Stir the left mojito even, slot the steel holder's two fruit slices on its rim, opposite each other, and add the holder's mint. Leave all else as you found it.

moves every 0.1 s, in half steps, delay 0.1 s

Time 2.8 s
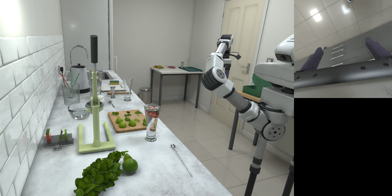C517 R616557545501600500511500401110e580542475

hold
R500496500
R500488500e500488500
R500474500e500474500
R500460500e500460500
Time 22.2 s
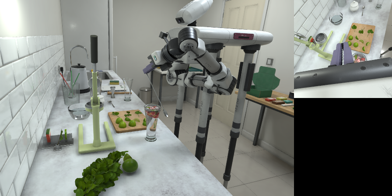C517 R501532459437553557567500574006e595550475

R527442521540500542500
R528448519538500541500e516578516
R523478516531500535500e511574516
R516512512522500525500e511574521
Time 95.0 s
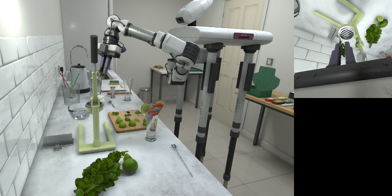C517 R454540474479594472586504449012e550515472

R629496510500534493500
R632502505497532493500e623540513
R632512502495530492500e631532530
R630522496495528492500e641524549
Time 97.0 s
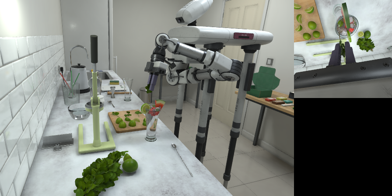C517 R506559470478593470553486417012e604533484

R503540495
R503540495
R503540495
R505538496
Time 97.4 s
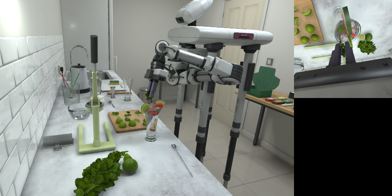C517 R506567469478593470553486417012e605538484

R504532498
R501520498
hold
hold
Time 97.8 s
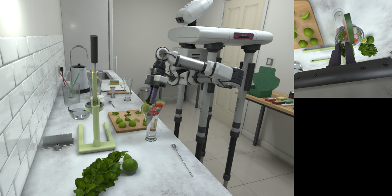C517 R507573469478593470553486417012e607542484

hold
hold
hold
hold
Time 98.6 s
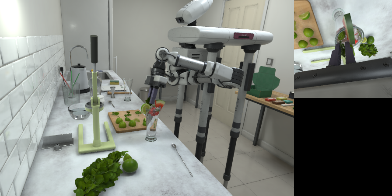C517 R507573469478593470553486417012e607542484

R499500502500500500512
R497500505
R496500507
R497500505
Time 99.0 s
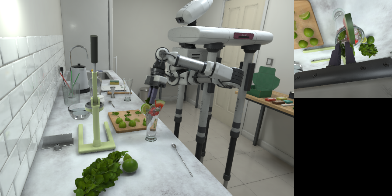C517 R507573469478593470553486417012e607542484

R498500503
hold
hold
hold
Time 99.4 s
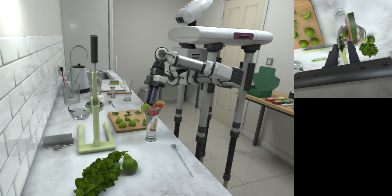C517 R506573470478593470554486417024e606541484

hold
hold
R498480503
R495458504
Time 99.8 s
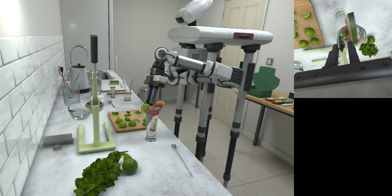C517 R506573470478593470553486417024e606541484

R493438508
R493432508
R495430509
R493430508
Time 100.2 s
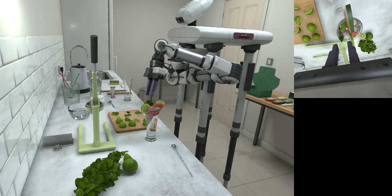C517 R505563471478593470553486417024e604535483

R493438508
R494448506e488466504
R498470503
hold
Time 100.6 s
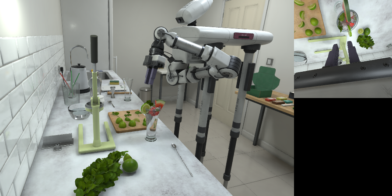C517 R504550473478593470553486417024e600528483

hold
hold
hold
hold
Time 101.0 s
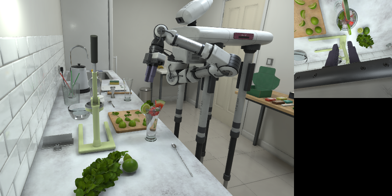C517 R504548473478593470553486417024e600527484

hold
hold
hold
hold
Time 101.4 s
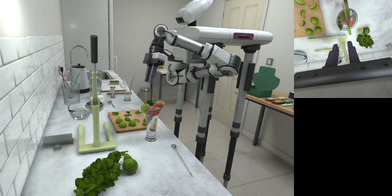C517 R504549473478593470553486417024e600527484

hold
hold
hold
hold
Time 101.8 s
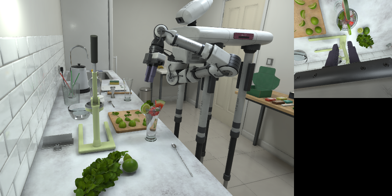C517 R504549473478593470553486417024e600527484

hold
hold
hold
hold
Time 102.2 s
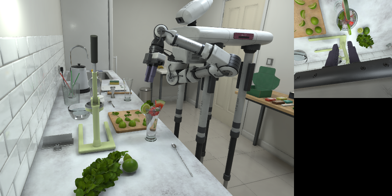C517 R504549473478593470553486417024e600527484

hold
hold
hold
hold
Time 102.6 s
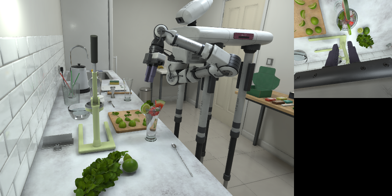C517 R504549473478593470553486417024e600527484

done
